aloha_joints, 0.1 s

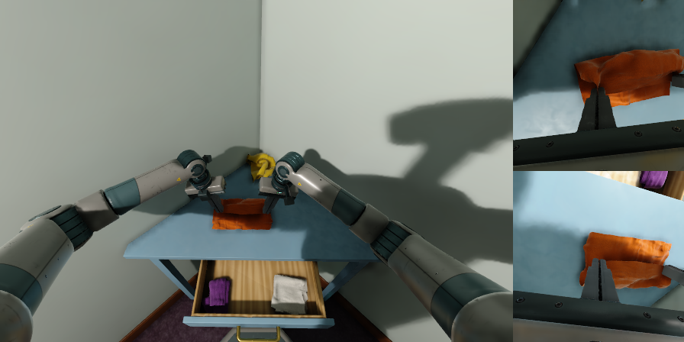R joints 38 18 -53 89 -131 89 51, 581 -38 858, 0 24 -97, 0 97 24, 2. L joints 46 32 -65 91 -118 80 -129, 587 144 856, 0 -21 -98, 0 -98 21, 2. Torso joints 874. Base. Head 0 49. Camera 135 1 1596, 66 0 -75, 0 -100 0
[0.809, 0.562, -1.140, 1.593, -2.064, 1.391, -2.259, 0.02, 0.672, 0.308, -0.918, 1.560, -2.282, 1.560, 0.886, 0.01, 0.874, 0.000, 0.000, 0.000, 0.000, 0.848]

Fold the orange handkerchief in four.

[0.776, 0.578, -1.133, 1.599, -2.062, 1.346, -2.276, 0.00, 0.642, 0.319, -0.916, 1.566, -2.283, 1.526, 0.876, 0.00, 0.874, 0.000, 0.000, 0.000, -0.001, 0.848]
